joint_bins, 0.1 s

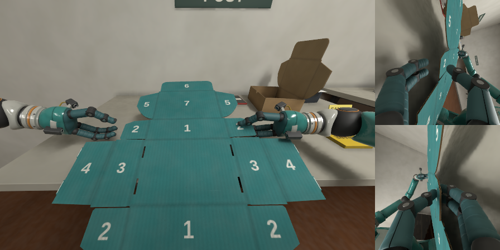R joints 36 43 -27 67 135 -64 58, 525 -169 870, 22 96 -16, 39 -24 -89, 0, tips 0 -7 145, 12 7 146, -12 6 146. L joints 33 49 -22 70 127 -65 68, 526 233 866, 27 -91 -31, -29 -39 87, 35, tips 0 26 145, 12 -25 146, -12 -26 147. Torso joints 480. Base. Head 0 30. Camera 199 0 1060, 87 0 -50, 0 -100 0

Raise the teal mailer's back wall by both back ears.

128 128 128 127 128 128 128 0 128 128 128 128 128 128 128 128 128 131 120 128 119 131 123 124 66 128 126 128 128 130 128 128 129 128 128 128 128 128 128 128
